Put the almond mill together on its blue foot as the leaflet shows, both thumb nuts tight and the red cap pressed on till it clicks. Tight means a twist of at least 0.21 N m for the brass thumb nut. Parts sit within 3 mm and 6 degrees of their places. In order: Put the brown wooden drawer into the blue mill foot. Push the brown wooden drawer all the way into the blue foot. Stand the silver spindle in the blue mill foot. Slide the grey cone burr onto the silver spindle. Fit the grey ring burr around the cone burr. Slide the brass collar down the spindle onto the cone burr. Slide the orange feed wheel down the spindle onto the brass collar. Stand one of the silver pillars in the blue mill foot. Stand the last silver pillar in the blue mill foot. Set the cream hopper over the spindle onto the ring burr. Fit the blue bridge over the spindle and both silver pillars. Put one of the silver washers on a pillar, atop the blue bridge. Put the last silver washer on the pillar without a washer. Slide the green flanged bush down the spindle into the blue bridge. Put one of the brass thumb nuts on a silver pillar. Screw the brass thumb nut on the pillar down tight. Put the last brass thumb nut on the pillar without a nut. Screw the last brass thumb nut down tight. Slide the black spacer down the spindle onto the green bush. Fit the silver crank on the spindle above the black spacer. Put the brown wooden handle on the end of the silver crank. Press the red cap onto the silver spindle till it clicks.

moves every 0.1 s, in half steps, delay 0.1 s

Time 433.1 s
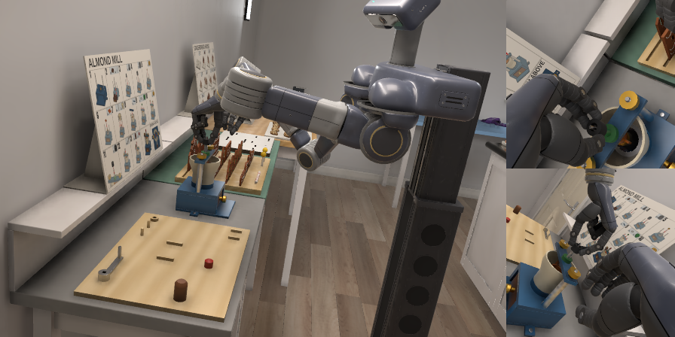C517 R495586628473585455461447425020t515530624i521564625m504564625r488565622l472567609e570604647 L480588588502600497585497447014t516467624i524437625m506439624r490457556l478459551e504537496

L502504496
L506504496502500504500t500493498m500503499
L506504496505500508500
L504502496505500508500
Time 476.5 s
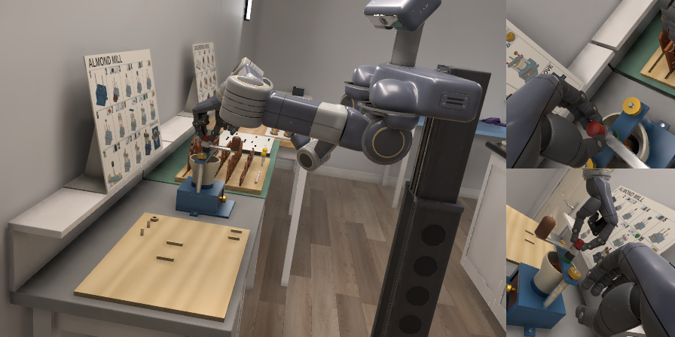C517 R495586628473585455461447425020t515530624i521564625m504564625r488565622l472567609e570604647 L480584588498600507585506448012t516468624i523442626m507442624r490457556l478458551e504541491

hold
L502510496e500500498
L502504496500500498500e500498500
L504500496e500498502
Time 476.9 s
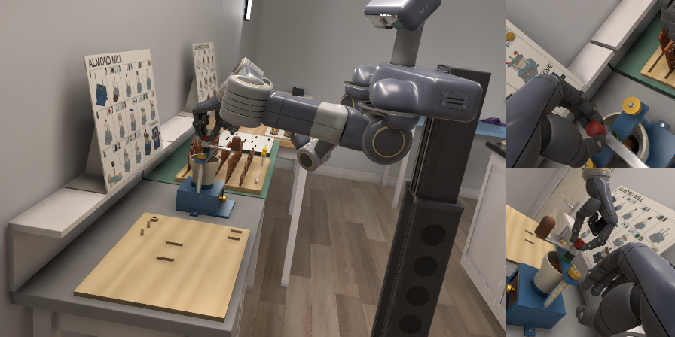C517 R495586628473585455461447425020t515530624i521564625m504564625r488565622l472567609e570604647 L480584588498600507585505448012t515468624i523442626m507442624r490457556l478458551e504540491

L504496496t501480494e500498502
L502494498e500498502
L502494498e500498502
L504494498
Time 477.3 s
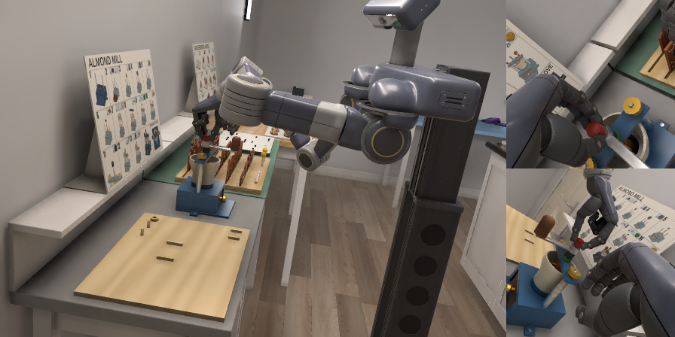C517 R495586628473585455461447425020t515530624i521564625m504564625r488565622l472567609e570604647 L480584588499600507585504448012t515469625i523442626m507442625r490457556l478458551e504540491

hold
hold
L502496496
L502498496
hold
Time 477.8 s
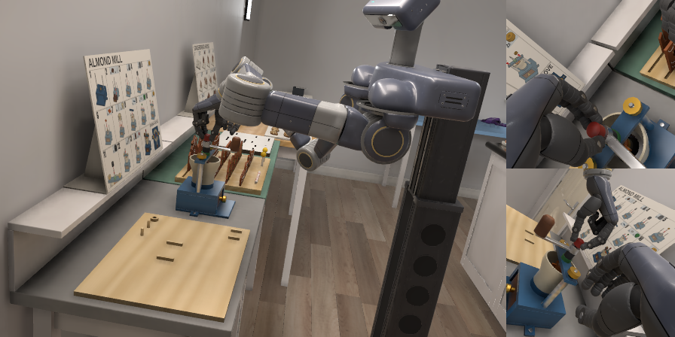C517 R495586628473585455461447425020t515530624i521564625m504564625r488565622l472567609e570604647 L480584588499600507585505448012t514468625i523442626m507441625r490457556l478458551e504540491

L504498498
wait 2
Lt501490497i499508497m500503499
Lt501500500i500501500m500501500
Lt500502500i500498500m500498500
Lt500502500i499497500m500497500
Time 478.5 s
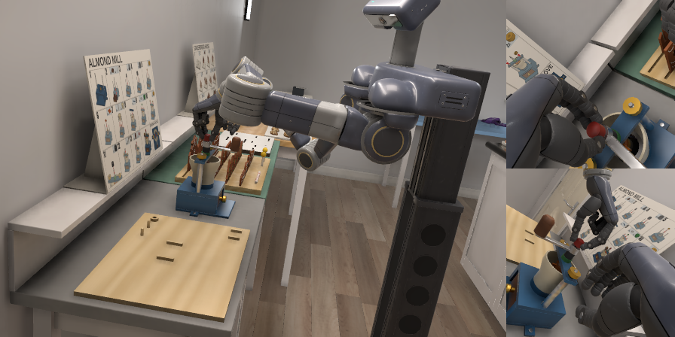C517 R495586628473585455461447425020t515530624i521564625m504564625r488565622l472567609e570604647 L480584588499600507585505448014t515470625i523441626m507441625r490457556l478458551e504540491

Lt500503500i499497500m500496500
Lt500506500i500491500m500492500r500501502l500501501
Lt500504500i501491499r500503503l501503503
Li501495499r500502506l501502505
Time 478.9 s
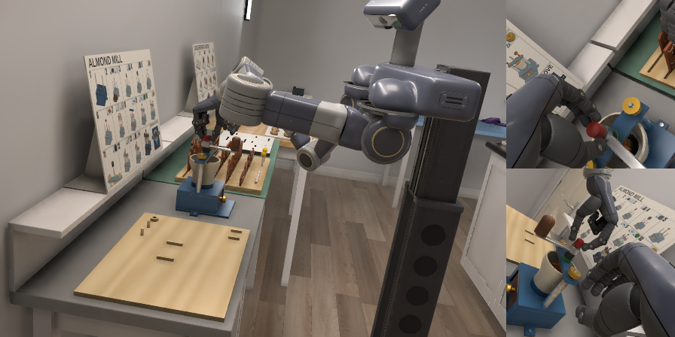C517 R495586628473585455461447425020t515530624i521564625m504564625r488565622l472567609e570604647 L480584588499600507585505448026t514475625i523434626m507434625r490458557l478459552e504540491

Lr500501504
Lr500500503l500500502
Lr500500502l500500502
Lr500500502
Lr500500502l500500502
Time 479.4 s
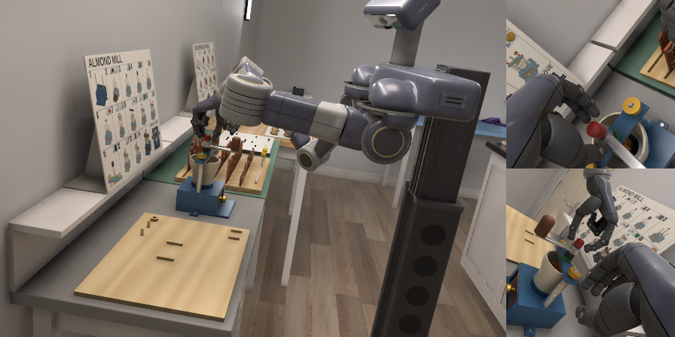C517 R495586628473585455461447425020t515530624i521564625m504564625r488565622l472567609e570604647 L480584588499600507585505448030t514476625i523431625m507431625r490460564l479461558e504540491

Lr500500502l500500502
Lr500500502
R510492501 L502488498
R523480510 L502468498
R531470516 L505454492
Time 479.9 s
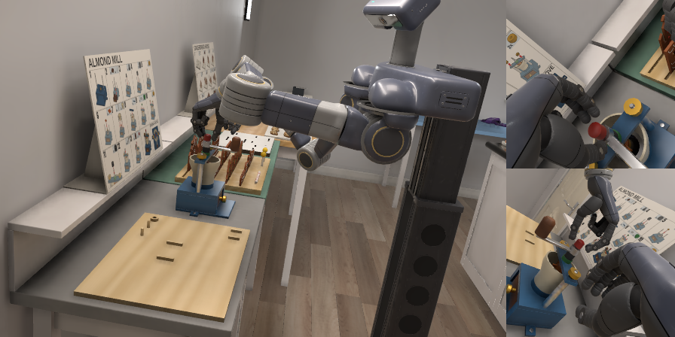C517 R497584629473585455461447425020t515530624i521564625m504564625r488565622l472567609e570603648 L480581588499600507585505448030t514476625i523431625m507431625r490460566l478461559e504538491

R533468518e518482525 L513450483
R533470518e528478532 L523452464
R533470518e530476532 L538460443e512474449
R531470516e528476530 L547466426e515476435
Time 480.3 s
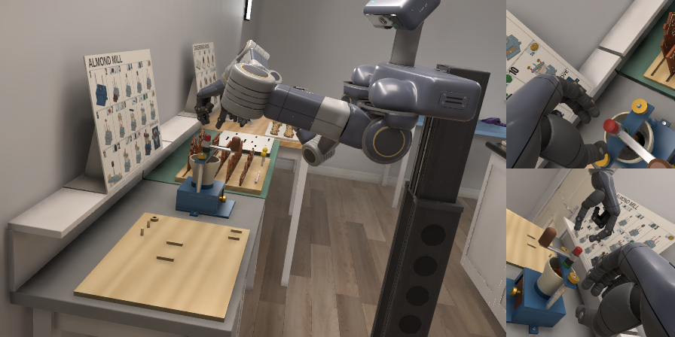C517 R503579633473585455461447425020t515530624i521564625m504564625r488565622l472567609e574601652 L483572582498600507585505448030t514476625i523431625m507431625r490460566l478461559e505535488

R531470514e528474528 L549466422e519482430
R525478510e524480520 L550466420e523488432
R512490505 L551468422e525490432
L551468422e529492434
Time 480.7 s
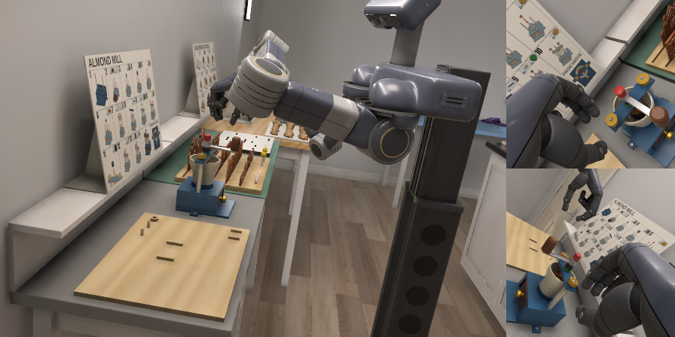C517 R509573636473585455461447425020t515530624i521564625m504564625r488565622l472567609e581595658 L495564564498600507585506448030t514476625i523431625m507431625r490460566l478461559e511530468

L551468422e526508440
L545472431e517524455
L536478445e512524467
L523486464e510510477
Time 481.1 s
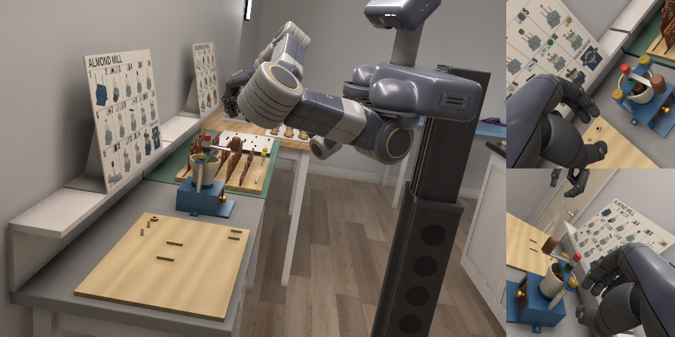C517 R509573636473585455461447425020t515530624i521564625m504564625r488565622l472567609e581595658 L504558549498600507585506448030t514476625i523431625m507431625r490460566l478461559e515533457

L511494485
hold
L502498500
hold
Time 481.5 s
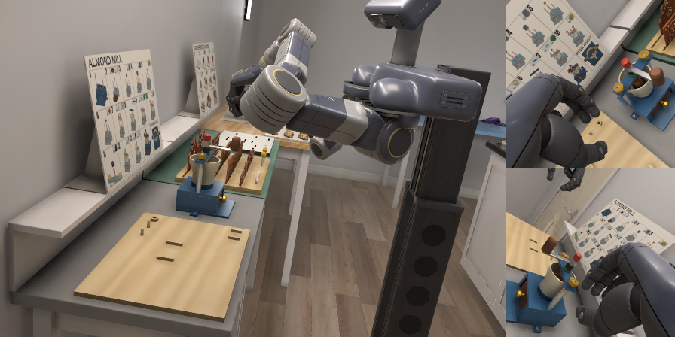C517 R509573636473585455461447425020t515530624i521564625m504564625r488565622l472567609e581595658 L505557547499600507585505448030t514476625i523431625m507431625r490460566l478461559e516533456

hold
hold
R504498494
hold
L502500498
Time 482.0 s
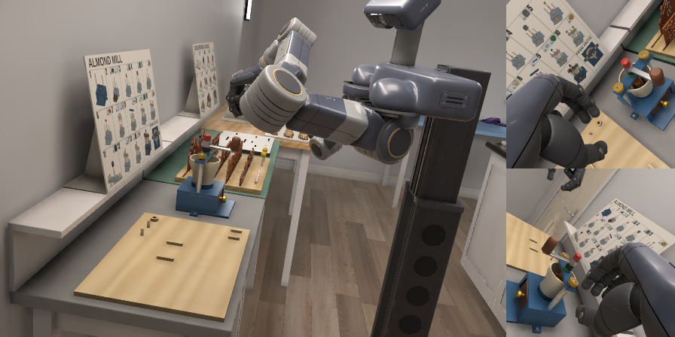C517 R509573635473585455461447425020t515530624i521564625m504564625r488565622l472567609e581595657 L505557547499600507585505448030t514476625i523431625m507431625r490460566l478461559e516533456

hold
hold
hold
hold
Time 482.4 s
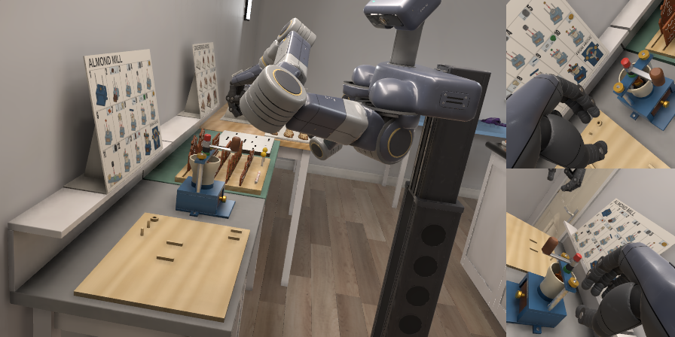C517 R509573635473585455461447425020t515530624i521564625m504564625r488565622l472567609e581596657 L505557547499600507585505448030t514476625i523431625m507431625r490460566l478461559e516533456

hold
hold
hold
hold
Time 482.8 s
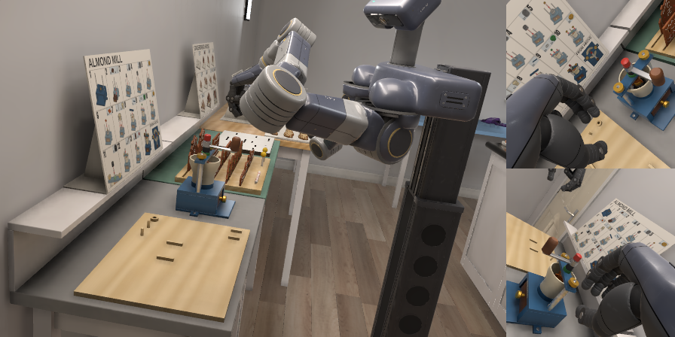C517 R509573635473585455461447425020t515530624i521564625m504564625r488565622l472567609e581596657 L505557547499600507585505448030t514476625i523431625m507431625r490460566l478461559e516533456

done
